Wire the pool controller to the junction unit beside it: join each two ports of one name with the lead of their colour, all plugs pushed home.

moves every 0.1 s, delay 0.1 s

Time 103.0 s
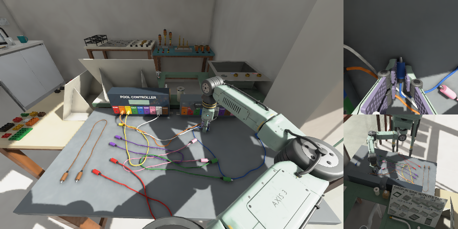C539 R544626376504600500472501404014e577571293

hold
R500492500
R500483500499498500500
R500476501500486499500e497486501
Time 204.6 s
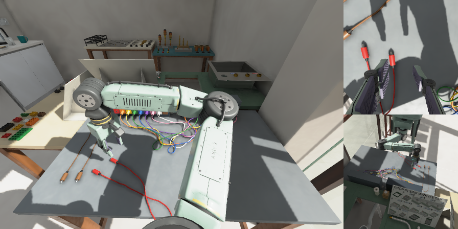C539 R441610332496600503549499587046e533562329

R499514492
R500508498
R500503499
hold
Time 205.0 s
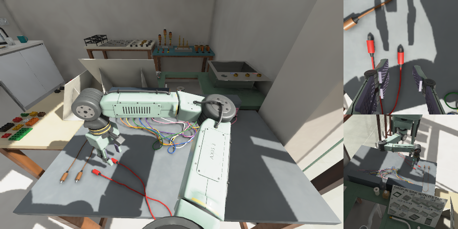C539 R441615328497600502544500590046e532565330

hold
R500506501500499500481
R500512500
R500517500
R500519500
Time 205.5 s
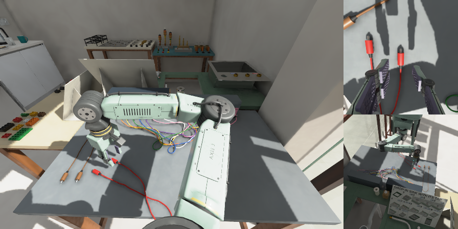C539 R441617328497600501543500590041e533567330

R500517500
R500514500
R500509500
R500506500
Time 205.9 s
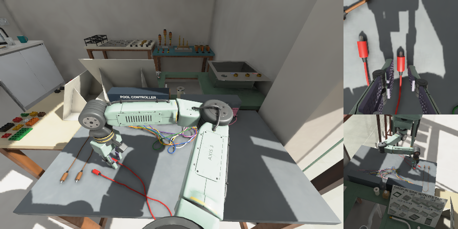C539 R441625328497600501543500590027e533571331

hold
R500502500500500500473
Re500495499
hold
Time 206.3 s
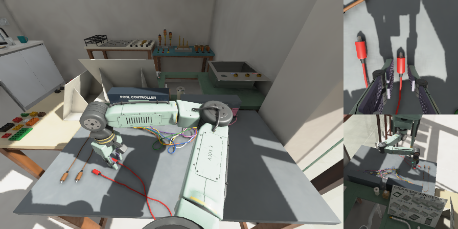C539 R441626328497600501543500590027e533572331

hold
hold
hold
hold
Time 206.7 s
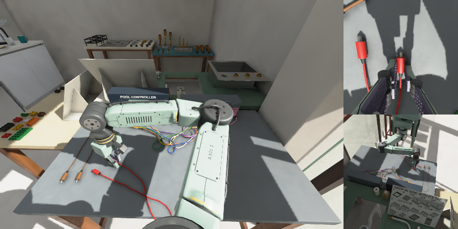C539 R441626328497600501543501590014e533570331

hold
hold
hold
R500492502
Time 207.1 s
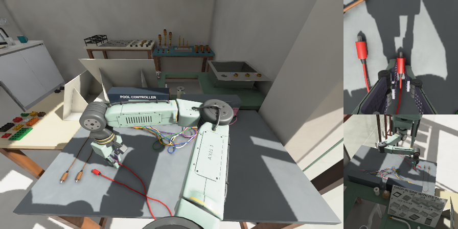C539 R441626328496600501543500590013e533570331

R500480503
R504464507500505499500
R510455513500510500500
R526464523500514500500
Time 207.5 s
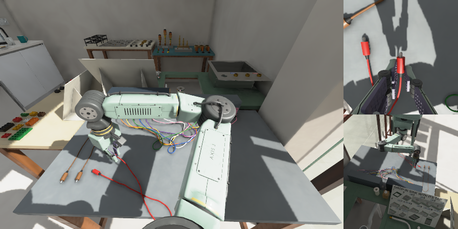C539 R442614330497600502548500588013e533566330

R542479531500518500500e534490481
R550491534500520500500e541497477
R553498533500520500500e539502476
R552501533500519499500e534503477
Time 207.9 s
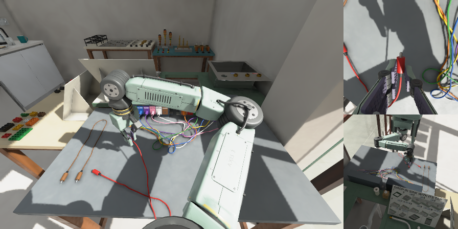C539 R457606341497600502567500574013e546562323

R553501533500519499500e529503478
R553502533500519499500e526504479
R553502533501520499500e523504480
R552501533501519500500e519503482
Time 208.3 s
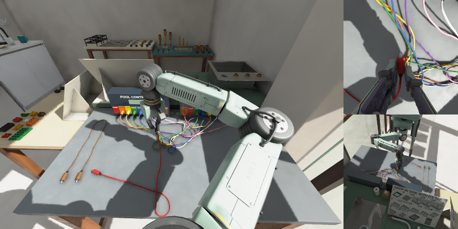C539 R484607358498600503587501549013e560564313

R552501533501519500500e515500484
R551502533500519499500e511500488
R553502534500520499500e508501491
R552502534501519499500e505501494
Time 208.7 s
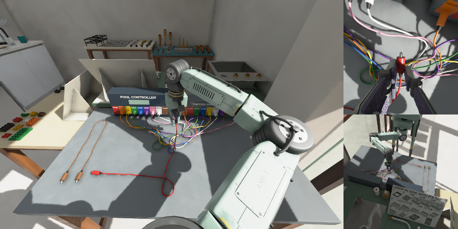C539 R507607372499600503598501521013e567565306

R548504532501517499500e502501498
R536514531501512499500e498506504
R521525527501506500500e496512508
R509524520
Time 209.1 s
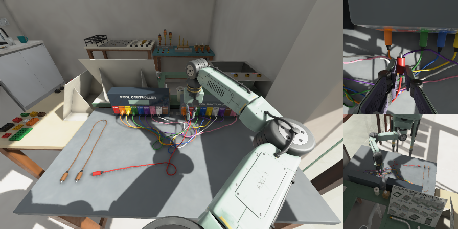C539 R526612386500600503600500499013e568567305

R501515511501500499500
R498508504
hold
hold
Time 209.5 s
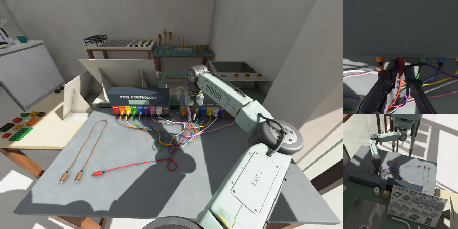C539 R527618390500600504600500498013e566571308

hold
hold
R499500504
R499500508
R500500509
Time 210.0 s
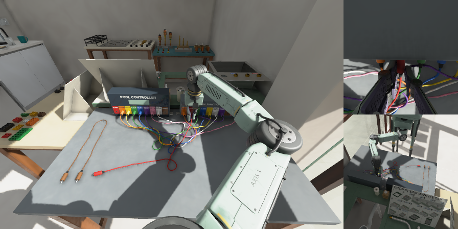C539 R527618391500600504600500498013e566571308

R501500509500501500500
R500500510
R500500510502500500500
R500500510
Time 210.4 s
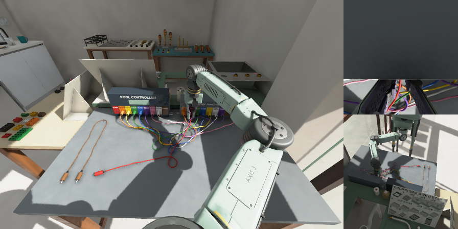C539 R527618395500600503600500497013e563571311

R500500509
R500500508
hold
hold
R500500504502500500500
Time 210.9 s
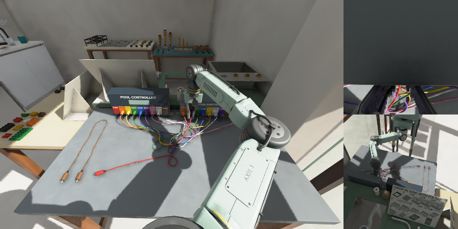C539 R527618396500600503600500498013e562571313

R500500501500500500514
R500500500
hold
hold
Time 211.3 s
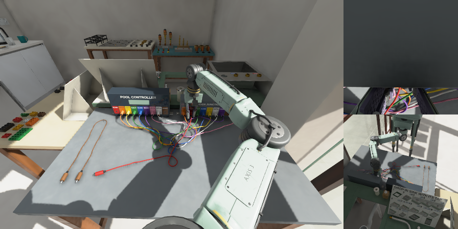C539 R527618395500600502600500498024e562571312

R500498499
R500492497e501493498
R497484493500499500500e502488495
R487478482501494500500
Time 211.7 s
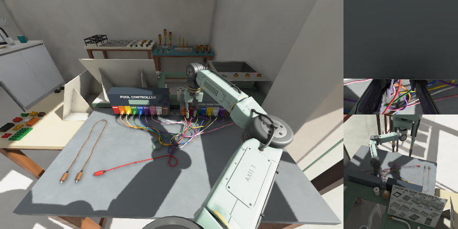C539 R527615394500600503600500498027e562570311

R474478472501488500519
R464486466501481500500
R456495464501475501500e506498493
R453499463501473501500
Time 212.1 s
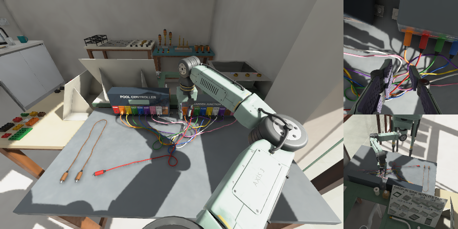C539 R514607382499600505598499521035e565566308

R454500464501472501500
R453500464501472502500
R453501464501472502500e495506507
R453500463501472502500e492503509
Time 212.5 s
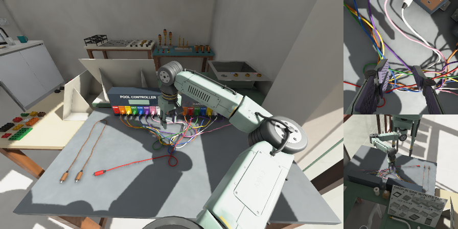C539 R493607366495600507581500559046e566567307

R453500463501472502500e489503512
R452500463501472502500e487506515
R452500463500471503500e482506518
R453500463500471503500e479504519
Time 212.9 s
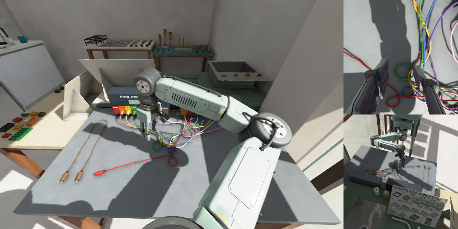C539 R473607350490599507550499587046e561569312

R453500463500472503500
R454500464500473502500
R454500464500473502500
R453500463499472503500e463502522
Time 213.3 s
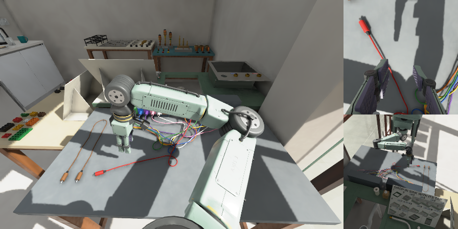C539 R452607334485599502509499600046e550570322

R455501465499473503500e462502520
R462506469499478503500e465504516
R469513475499483502500e471508513
R483515486500490501500
